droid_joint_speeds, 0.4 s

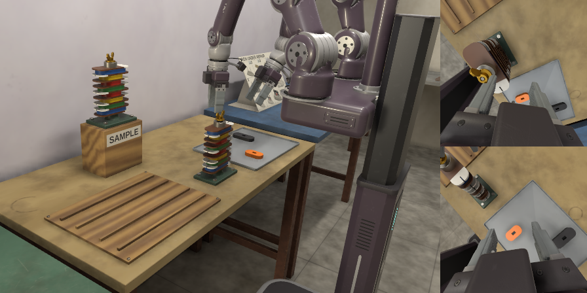R joints 5 15 33 128 -70 -28 10, 359 -119 1005, 27 41 -87, 82 -57 -1, 65. L joints -17 31 10 116 0 23 68, 398 87 1008, 0 0 -100, 77 -64 0, 62. Torso joints 809. Base. Camera -276 1169 1347, 48 -80 -35, -84 -53 7

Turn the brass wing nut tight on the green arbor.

[-0.01, 0.00, 0.00, 0.00, 0.00, 0.00, 0.01, 0.31, 0.09, -0.19, 0.11, 0.28, 0.04, -0.20, 0.45, 0.34, 0.000, 0.000, 0.000, 0.000]
